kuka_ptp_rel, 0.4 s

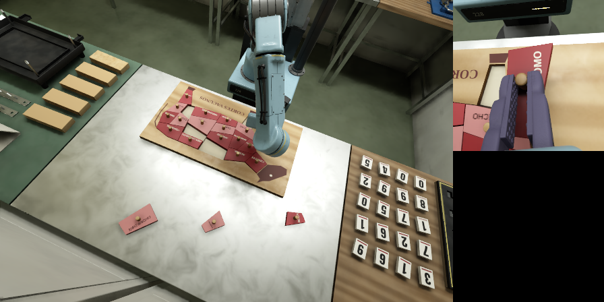R joints -2 45 23 91 -46 129 -28, 438 140 99, -84 -12 -53, -16 99 2, 10. Torso joints 415. Base. Camera 960 121 697, -48 -10 -87, -38 92 10

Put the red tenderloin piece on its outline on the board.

PTP_REL {A1 2.18, A2 -2.59, A3 -1.27, A4 6.17, A5 -24.21, A6 -1.91, A7 -21.08}
GRIP(0.0)
